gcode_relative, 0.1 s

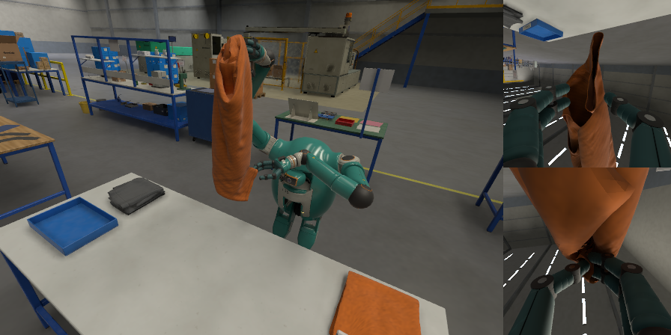R 538 -135 912, 98 4 17, -5 100 5, 0, tips 0 -5 141, 12 9 145, -12 8 145. L 430 -78 420, 80 -57 -19, 58 82 -1, 50, tips 0 34 146, 12 -33 146, -12 -33 147. Base. Camera 1249 334 909, -78 -43 -45, -50 86 5

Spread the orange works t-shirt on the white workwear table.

T1 G91 G1 X4.8 Y0.8 Z-2.6
T2 G91 G1 X-0.2 Y-0.3 Z-1.6 A0.0 B0.0 C0.0 S49.7
